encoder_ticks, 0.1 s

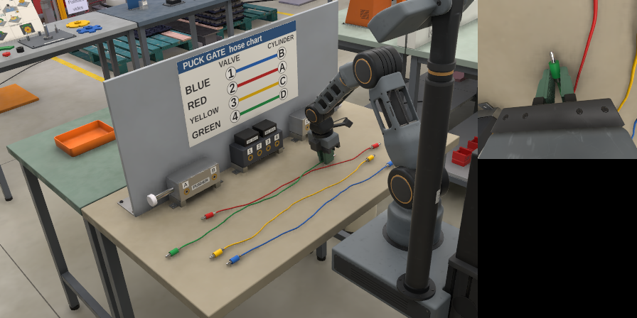R joints 13 27 109 -13 43 91, 480 -124 15, -1 -16 -99, -100 6 0, 14. Torso joints 493. Base. Camera -538 1022 911, 69 -53 -50, -64 -76 -9
2192,2355,3294,1898,2536,3078,14,493,0,0,2048

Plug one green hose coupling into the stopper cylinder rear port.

2192,2355,3293,1898,2535,3079,0,493,0,0,2048
